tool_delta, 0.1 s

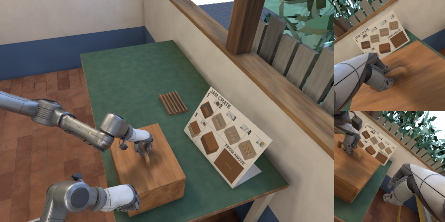R -111 794 385, 13 99 5, 92 -14 37, 9, tips 16 32 135, 16 69 136, 7 47 80, -11 43 71. L -78 870 655, 2 100 -9, -88 -2 -48, 0, tips 18 -47 132, 25 -53 135, 5 -49 132, -11 -51 129. Base. Camera 1046, 2 68 73, 100 -2 0

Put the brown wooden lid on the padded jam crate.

R500499500500500500499t500501499i500500500m500500500r500500500 L499501500500500500500t503472486i494522489m500504498r500500500 B500500500
